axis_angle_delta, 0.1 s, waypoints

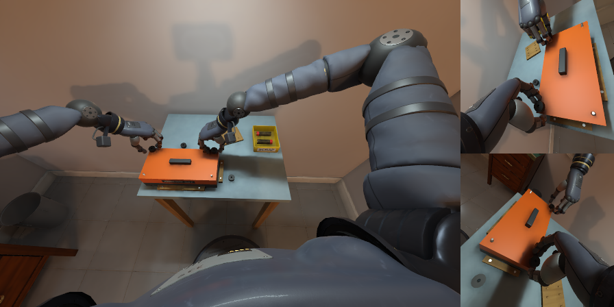R 479 -40 85, -3 -8 -100, 33 94 -8, 34, tips 15 23 124, 24 71 125, 7 71 125, -10 40 66, -22 39 59. L 544 197 84, -2 8 -100, -32 94 8, 34, tips 14 -23 124, 23 -71 125, 6 -71 125, -10 -40 66, -21 -40 59. Base. Head -14 55. Camera 120 -16 563, 56 -14 -82, -24 -97 0

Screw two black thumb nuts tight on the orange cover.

right position: 0.0 -0.2 -0.1; rotation: 0.00 0.00 1.00 27.5; gripper: 3.3; thumb: 0.0 0.0 0.0; index: 0.0 0.0 0.0; middle: -0.1 -0.1 0.0; ring: 0.0 0.0 -0.1; little: 0.0 0.0 0.0
left position: 0.0 -0.1 0.1; rotation: 0.00 0.00 1.00 26.8; gripper: 3.4; thumb: 0.0 0.0 0.0; index: 0.0 0.1 0.0; middle: 0.0 0.0 0.0; ring: 0.0 0.0 0.0; little: 0.0 0.1 0.0
base: 0.1 0.0 0.0
head: 0.4 -0.1
